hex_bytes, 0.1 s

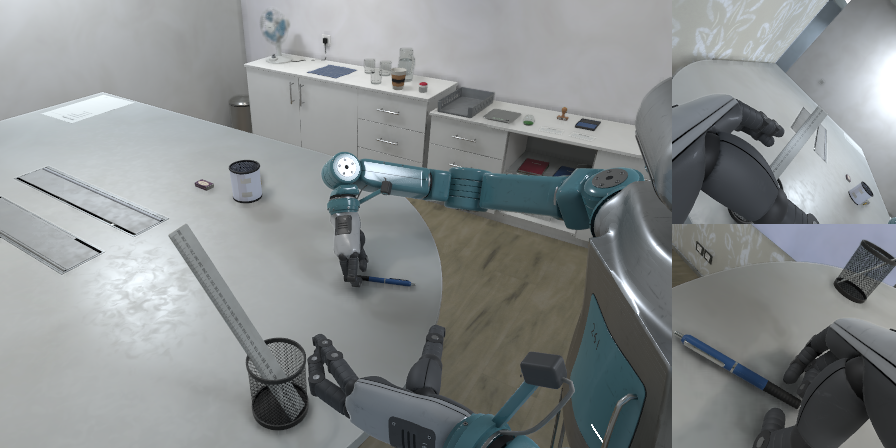R 44 641 855, 26 96 -6, -24 0 -97, 18, tips 17 23 106, 17 67 108, 6 43 74. L 39 373 393, -4 12 99, 99 -10 5, 96, tips 15 12 123, 21 -106 124, 4 -106 125. Camera 642, -1 51 86, 100 1 0

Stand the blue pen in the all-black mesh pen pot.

800800800800800800D448008008008037EC80B800800800800800800800800800000800800800800800800800800800
